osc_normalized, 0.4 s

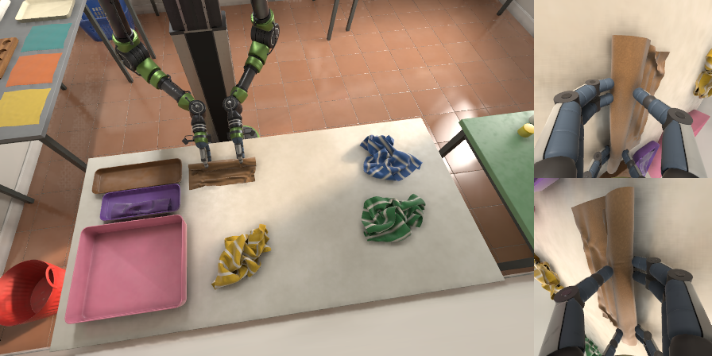R 411 -51 31, 53 0 -85, -85 0 -53, 26, tips 0 -22 146, 12 21 146, -12 20 147. L 410 109 32, 53 1 -85, 85 1 53, 26, tips 0 23 146, 12 -21 147, -12 -20 146. Base. Camera 1035 165 1057, -44 5 -90, 13 99 -1

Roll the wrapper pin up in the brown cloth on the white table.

[0.034, -0.001, 0.012, 0.011, 0.047, 0.001, 0.62, 0.000, 0.008, -0.002, 0.000, 0.000, 0.000, 0.000, 0.000, 0.000, 0.024, -0.001, 0.020, -0.001, 0.041, -0.015, 0.64, 0.000, 0.000, 0.000, 0.000, 0.000, 0.000, 0.000, 0.000, 0.000, 0.000, 0.000, 0.000]
